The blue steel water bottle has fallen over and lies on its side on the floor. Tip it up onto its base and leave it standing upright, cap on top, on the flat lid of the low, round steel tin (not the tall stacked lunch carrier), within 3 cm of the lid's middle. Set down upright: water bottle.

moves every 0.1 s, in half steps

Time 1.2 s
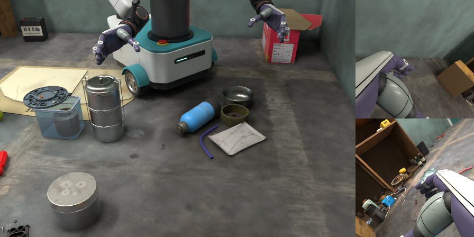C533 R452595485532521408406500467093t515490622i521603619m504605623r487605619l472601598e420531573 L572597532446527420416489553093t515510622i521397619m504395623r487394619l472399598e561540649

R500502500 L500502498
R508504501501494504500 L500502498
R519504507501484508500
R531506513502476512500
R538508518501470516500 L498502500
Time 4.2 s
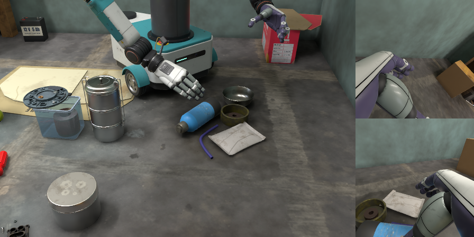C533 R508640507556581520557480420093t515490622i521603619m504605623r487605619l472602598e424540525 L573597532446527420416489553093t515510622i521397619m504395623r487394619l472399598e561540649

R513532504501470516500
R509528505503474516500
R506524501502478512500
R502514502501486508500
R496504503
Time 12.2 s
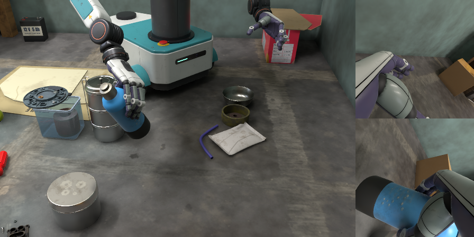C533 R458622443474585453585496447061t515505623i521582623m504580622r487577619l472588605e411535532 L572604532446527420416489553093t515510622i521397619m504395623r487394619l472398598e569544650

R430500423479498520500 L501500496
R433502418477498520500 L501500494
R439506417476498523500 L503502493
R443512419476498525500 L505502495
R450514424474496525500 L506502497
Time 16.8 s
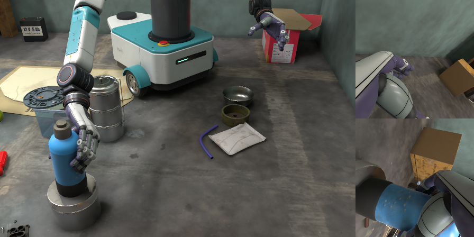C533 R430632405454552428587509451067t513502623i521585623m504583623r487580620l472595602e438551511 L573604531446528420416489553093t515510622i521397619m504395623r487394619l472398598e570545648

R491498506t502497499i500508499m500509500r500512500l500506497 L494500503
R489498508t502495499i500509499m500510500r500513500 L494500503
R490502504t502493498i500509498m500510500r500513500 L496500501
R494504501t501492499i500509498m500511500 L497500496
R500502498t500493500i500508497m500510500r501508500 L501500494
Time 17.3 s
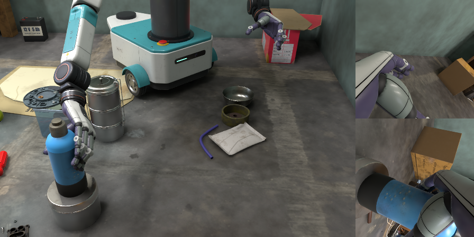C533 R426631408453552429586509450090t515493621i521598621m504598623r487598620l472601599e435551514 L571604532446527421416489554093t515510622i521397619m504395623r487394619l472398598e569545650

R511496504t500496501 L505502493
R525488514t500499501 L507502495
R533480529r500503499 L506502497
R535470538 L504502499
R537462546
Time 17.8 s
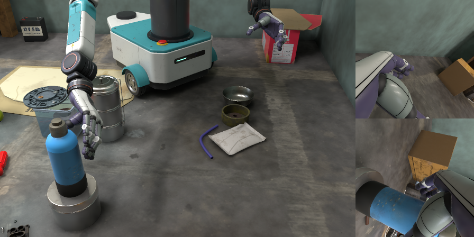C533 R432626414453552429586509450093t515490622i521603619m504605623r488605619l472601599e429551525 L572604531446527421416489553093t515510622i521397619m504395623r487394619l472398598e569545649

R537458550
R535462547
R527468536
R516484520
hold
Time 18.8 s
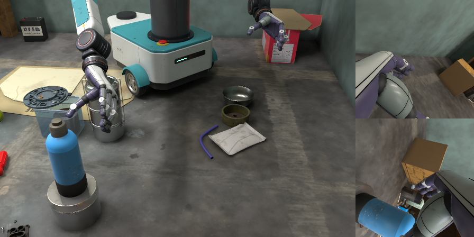C533 R440616425454552428586509451093t515490622i521603619m504605623r488605619l472601599e423548538 L572604532446527420416489553093t515510622i521397619m504395623r487394619l472398598e569545649

L500500498
R492502503 L498500498
R494502503
R496502501
R495500505 L496502503
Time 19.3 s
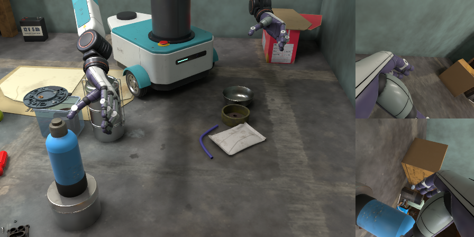C533 R441617424454552428586509451093t515490622i521603619m504605623r488605619l472601599e424547537 L573604531446528420416489553093t515510622i521397619m504395623r487394619l472398598e570545648

R491498508 L495500505
R491500508 L494500503
L496500499
R498504498 L499500494
R501506494 L503500493
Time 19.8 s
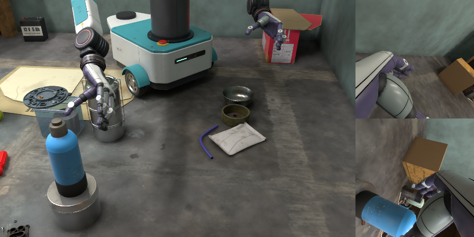C533 R438616427453552429586509450093t515490622i521603619m504605623r488605619l472601599e423547540 L571604532445527421416489554093t515510622i521397619m504395623r487394619l472398598e569545650

R507506493 L505502493
R510504490 L507502495
R509504492
R505504495 L504502499
R504504497 L502502500
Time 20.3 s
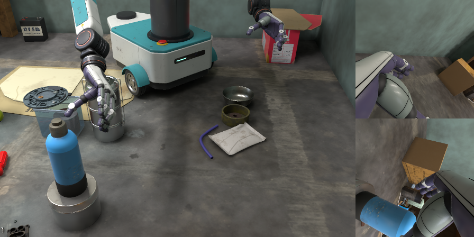C533 R439616425453552428586509450093t515490622i521603619m504605623r488605619l472601599e423548539 L572604531446527421416489553093t515510622i521397619m504395623r487394619l472398598e569545649

hold
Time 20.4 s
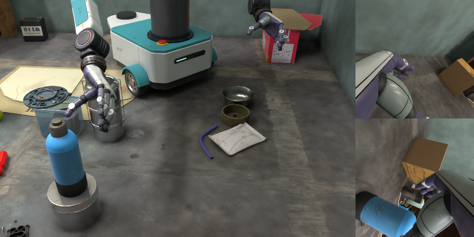C533 R439616425453552429586509450093t515490622i521603619m504605623r488605619l472601599e423548538 L572604531446527421416489553093t515510622i521397619m504395623r487394619l472398598e569545649

hold
hold
L500502502
hold
hold
L500502500
hold
hold
hold
hold
R494502503
R492502503
R494502503
R493500505
R491498508
R494502503 L500500498
L501500496
L503502493
L503502493
R505504495 L503502495
R503504495 L504500497
L504502499
R504504497
L502502500
hold
hold
hold
hold
hold
hold
hold
hold
hold
R500502500
R498502500 L498502502
R494502503 L498500500
R494502503 L498500500
R494502503 L496500501
R493498505 L494500503
R491498508 L493500505
R493502505 L496500501
R496504501 L499500496
R501504496 L501500494
R506506491 L503502493
R510506490 L507502495
R509504492
R507504495 L504502499
hold
R502504498 L502502500
R502502498
R504502497
R502504500
L500502500
hold
hold
hold
hold
hold
hold
hold
hold
R491502506
R489500506
R491498506
R493500505 L496500503
L500500498
L501500496
L503500493
L505502495
R503504495
R502504498 L504502497
R502504498
R504504497
hold
hold
hold
hold
hold
hold
hold
hold
hold
hold
hold
R500502500 L500502502
R498502500 L498502502
R496502503
R496502503
R496502503 L498500500
R493500505 L496500503
R491498508 L492498503
R492502503 L494500501
L497500496
L501502494
L505502493
R505504495 L505502495
R503504495 L506502497
R503504495 L504500499
R506504497 L504502499
L502502500
hold
R502502498
hold
hold
hold
hold
hold
R500504500
hold
hold
hold
hold
R490502504
R489502506 L494500501
R491500508 L494500503
R493500505 L494500503
hold
hold
R503504495
R507504493
R507504493 L503502495
R505504495 L502502500
R505504495
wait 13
R498502502
R496502503
R496502503
done
